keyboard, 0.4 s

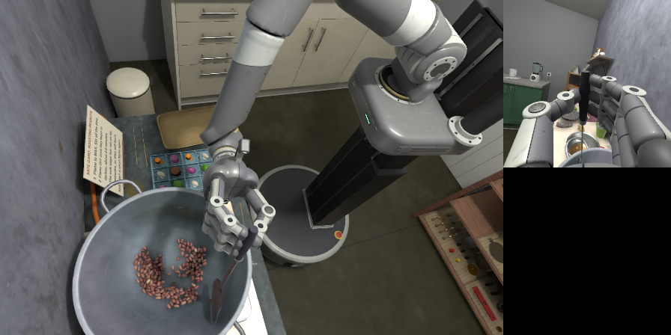R 69 471 129, 16 -28 -95, -98 -16 -12, 9, tips 0 -22 175, 30 11 178, 0 11 178, -30 10 178. Base. Camera 950, 16 86 49, 98 -18 0

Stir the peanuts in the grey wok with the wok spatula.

> a18 f32 w2 i2 j5 x9
